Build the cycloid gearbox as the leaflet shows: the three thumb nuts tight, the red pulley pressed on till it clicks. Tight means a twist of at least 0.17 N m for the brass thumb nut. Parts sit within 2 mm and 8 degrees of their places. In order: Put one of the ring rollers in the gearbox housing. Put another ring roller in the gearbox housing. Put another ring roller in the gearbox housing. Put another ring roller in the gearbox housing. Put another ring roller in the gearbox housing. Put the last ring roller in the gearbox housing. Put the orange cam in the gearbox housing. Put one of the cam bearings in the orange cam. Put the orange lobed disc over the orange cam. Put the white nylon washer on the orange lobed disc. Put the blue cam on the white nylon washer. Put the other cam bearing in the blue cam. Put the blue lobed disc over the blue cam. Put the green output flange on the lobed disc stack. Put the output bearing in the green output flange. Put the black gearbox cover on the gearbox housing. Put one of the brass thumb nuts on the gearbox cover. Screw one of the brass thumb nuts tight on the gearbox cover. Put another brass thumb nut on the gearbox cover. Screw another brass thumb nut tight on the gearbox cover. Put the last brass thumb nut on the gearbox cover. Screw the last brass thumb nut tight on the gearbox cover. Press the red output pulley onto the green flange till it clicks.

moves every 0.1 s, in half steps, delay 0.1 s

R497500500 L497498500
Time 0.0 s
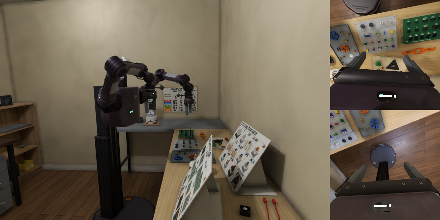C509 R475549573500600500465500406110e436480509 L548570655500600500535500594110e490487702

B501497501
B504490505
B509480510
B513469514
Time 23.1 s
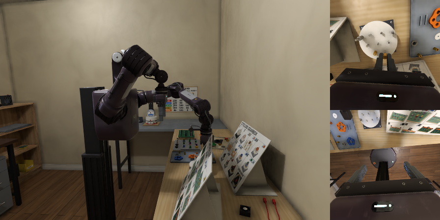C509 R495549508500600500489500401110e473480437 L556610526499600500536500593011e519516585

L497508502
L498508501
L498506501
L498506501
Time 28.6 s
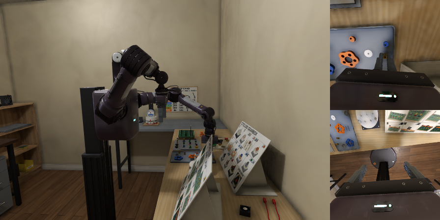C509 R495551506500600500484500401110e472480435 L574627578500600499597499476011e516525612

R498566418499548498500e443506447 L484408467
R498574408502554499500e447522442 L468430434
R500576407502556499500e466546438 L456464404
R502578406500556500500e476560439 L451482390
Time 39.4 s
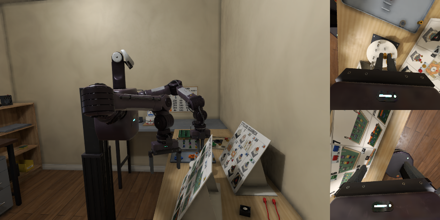C509 R497596453500600500405500470110e447512403 L549605531501600500599499515011e517512594

L498516504
L500528503
L500526503
L500516503
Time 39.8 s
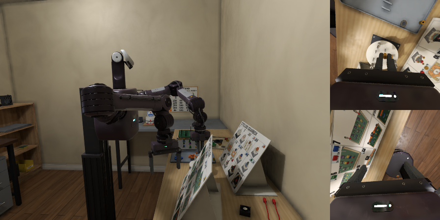C509 R497596453500600500405500470110e446512403 L549608531500600500599500515011e518514593

L497510502
L497508502
L497508502
L498506501
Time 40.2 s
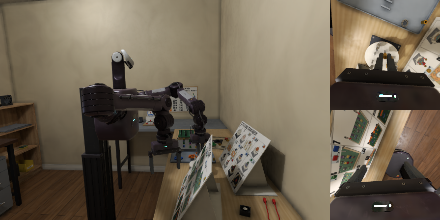C509 R497596453500600500405500470110e446512403 L549612531500600500599500515011e518515593

L500506503
L500508503
L498512501
L497516502
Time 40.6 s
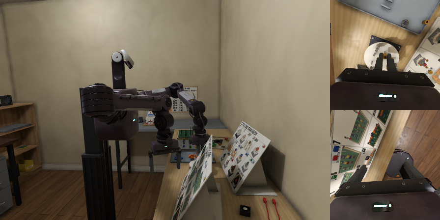C509 R497596453500600500405500470110e446512403 L549613531500600500599500515011e519517593

L498522504
L499524506
L498514504
L498504504
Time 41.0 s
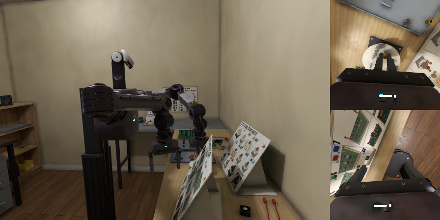C509 R497596453500600500405500470110e446512403 L549618531500600500599500515011e519519593

hold
hold
L500498503500500500515
L500498503500500500509
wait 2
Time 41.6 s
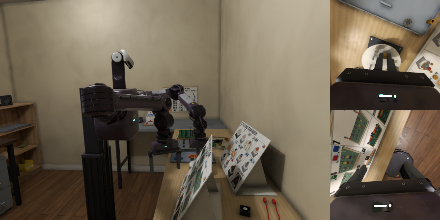C509 R497596453500600500405500470110e447512403 L549619531500600500599500515011e519520593

hold
hold
L497488502
L497468502e496478498
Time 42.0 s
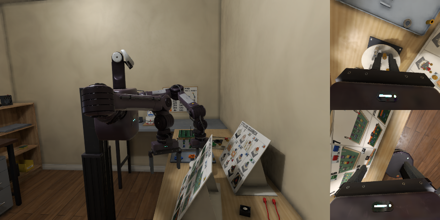C509 R497596453500600500405500470110e447512403 L549618531500600500599500515020e519520593

L497438502
L497408502
L489416525500500500506e483448524
L475456565e480464558
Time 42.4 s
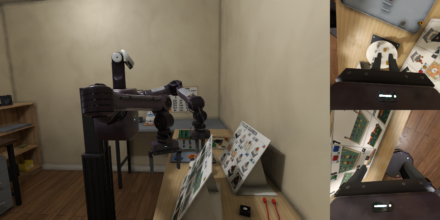C509 R497596453500600500405500470110e446512403 L549603532501600500599499515020e518512594

L466496593e479490584
L461524604e476508591
L459536605
L458538603
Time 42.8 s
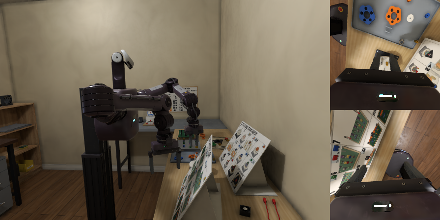C509 R497596453500600500405500470110e447513403 L541604551501600500599499515026e512508612

L459538601
L460538602
L458538603e445522578
L458538603e439524573
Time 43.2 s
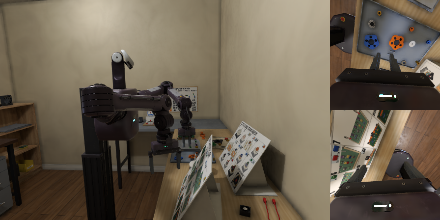C509 R497596453500600500405500470110e446513403 L532613574501600500599500515026e502513632

L462534595e435530568
L467530582e437536560
L475522565e446534545
L481516546
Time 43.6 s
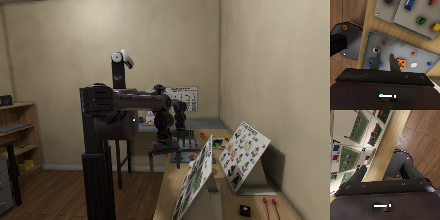C509 R497596454500600500405500470110e446512403 L524620593500600499599500515026e487520648

L489508525
L494502509
hold
hold
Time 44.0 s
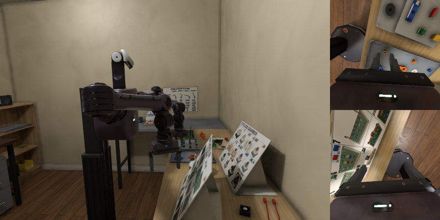C509 R497596453500600500405500470110e447512403 L522622598500600500599500514026e481523652

hold
L500510500
L500522500
L499528498e511518495
